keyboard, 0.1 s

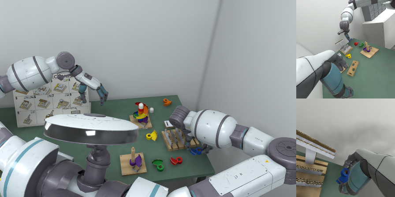R 295 907 787, -1 100 -1, 100 1 -8, 54, tips 22 20 153, 34 95 154, 9 95 155. L -257 747 956, 0 100 -1, -100 0 4, 71, tips 21 -12 154, 34 -104 155, 9 -104 154. Base. Camera 979, 3 60 80, 100 -5 0

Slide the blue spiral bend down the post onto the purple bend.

R> a14 r16 s2 e3 x15
